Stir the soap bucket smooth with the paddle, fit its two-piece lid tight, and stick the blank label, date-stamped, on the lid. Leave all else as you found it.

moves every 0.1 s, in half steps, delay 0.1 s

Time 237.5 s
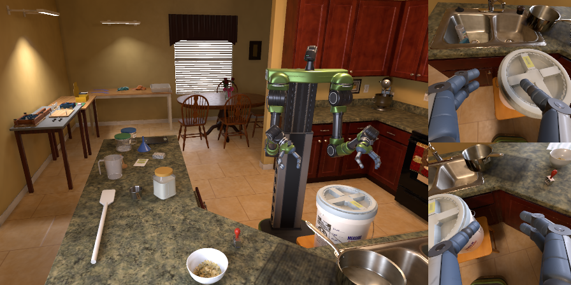C520 R612672625503564423400500497069t500456646i512543647m488543647e607691733 L726672629503564423400500496070t500545646i512458647m488457647e723691737

hold
hold
hold
hold
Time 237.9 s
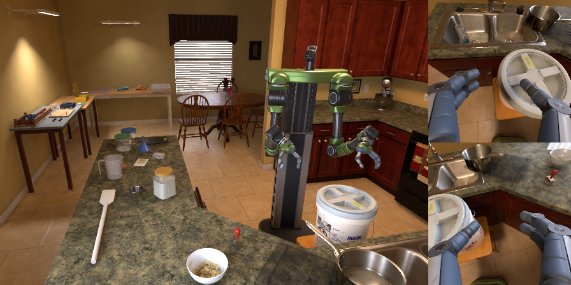C520 R612672625503564423400500497069t500456646i512543647m488543647e607691733 L726672629503564423400500496070t500545646i512458647m488457647e723691737

hold
hold
hold
hold
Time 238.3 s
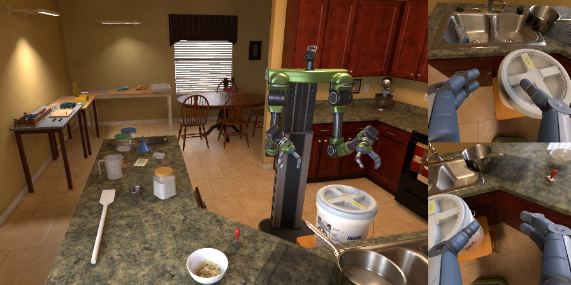C520 R612672625503564423400500497069t500456646i512543647m488543647e607691733 L726672629503564423400500496070t500545646i512458647m488457647e723691737

done
